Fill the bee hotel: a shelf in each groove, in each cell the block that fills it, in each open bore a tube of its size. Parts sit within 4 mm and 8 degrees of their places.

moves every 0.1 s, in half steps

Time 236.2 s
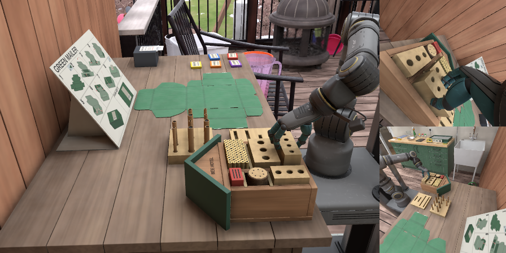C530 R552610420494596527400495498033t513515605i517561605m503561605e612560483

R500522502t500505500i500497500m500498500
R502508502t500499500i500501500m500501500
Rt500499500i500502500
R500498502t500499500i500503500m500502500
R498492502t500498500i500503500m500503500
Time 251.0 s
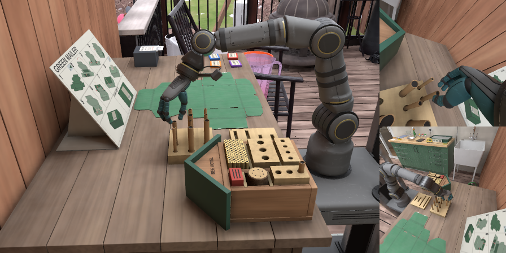C530 R485610459500600500414500449021t513523604i518556605m504556605e584562473

R501536504
R500524502
hold
hold
Rt500502500i500498500m500497500
Rt500504500i500496500m500495500
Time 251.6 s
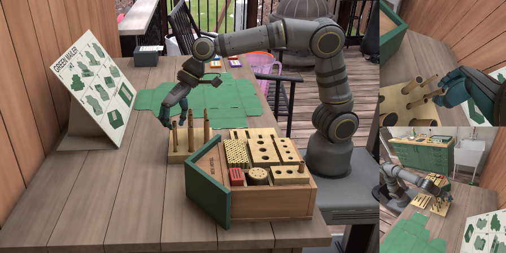C530 R485615460500600500414500449021t513523604i518556605m504556605e584562473

Rt500504500i500496500
Rt500504500i500495500m500495500
Rt500504500i500495500m500495500
Rt500504500i500495500m500495500
Rt500504500i500495500m500495500
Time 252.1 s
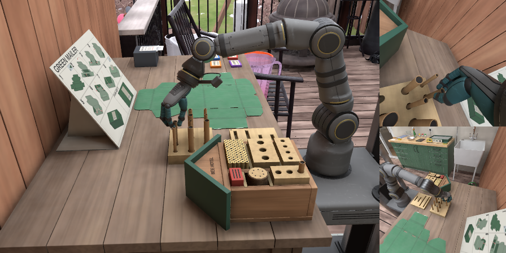C530 R485615460500600500414500449008t513528604i518549605m504549605e584562473

Rt500499500i500495500m500500499
Rt500501500i500497500m500499500
Rt500503499i500499499m500498499
Rt500504499i500500499
hold
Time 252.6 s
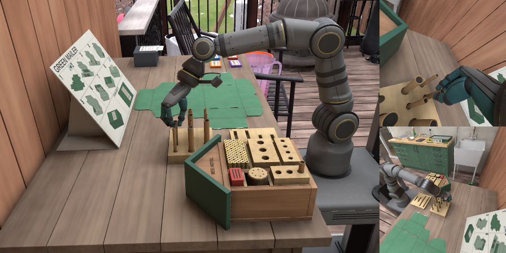C530 R485615460500600500414500449006t513528605i518546605m504547606e584562473

hold
hold
hold
hold
R498472500
R500440500
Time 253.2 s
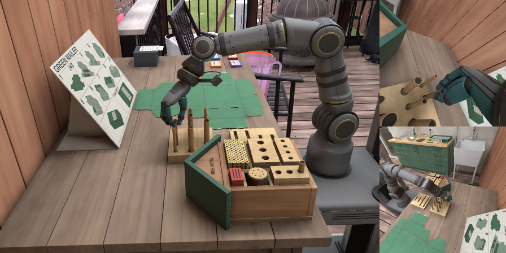C530 R485613460500600501414500449006t513528605i518547605m504547606e584562473

R504408497500498500500
R511390490500496500500
R526386475500494500500
R542392461500490500500
R560410444500486500500
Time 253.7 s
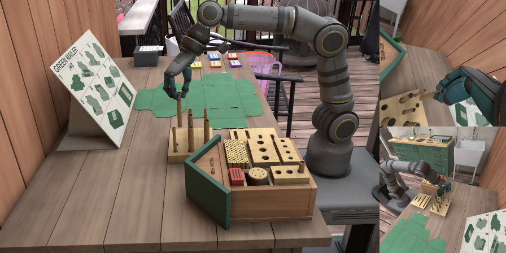C530 R489592456500600501416500446006t513528605i518547605m504547606e586561473

R572426432500482500500
R581444424500480498500
R586458419500480498500
R590472417500480498500
R591480414498478500500
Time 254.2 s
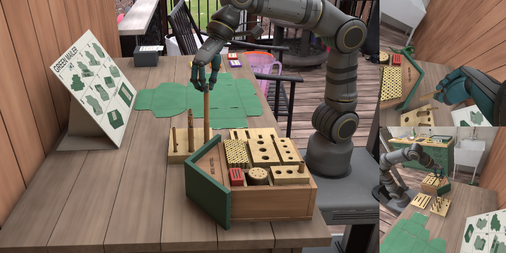C530 R506580439500600501424500435006t513528605i518547605m504547606e596559473

R591490414498478500500
R591496412500478500500e540500520
R591502412500478498500
R591508412500478498500
R591514414500478498500
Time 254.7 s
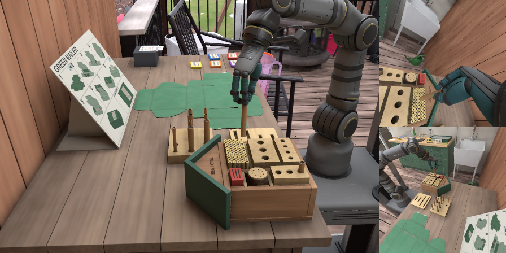C530 R529579417499600501437500422006t513528605i518547605m504547606e606559477

R591518414500478500500
R590524417500478500500
R585528421498480498500
R569530436498484498500
R547530454500488498500
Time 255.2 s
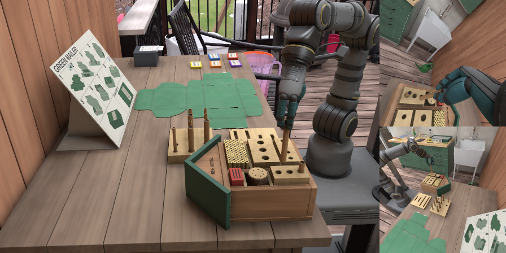C530 R547585400499600500449500414006t513528605i518547605m504547606e610560479

R526520475
hold
R502502500
hold
R498500502498500500500
hold
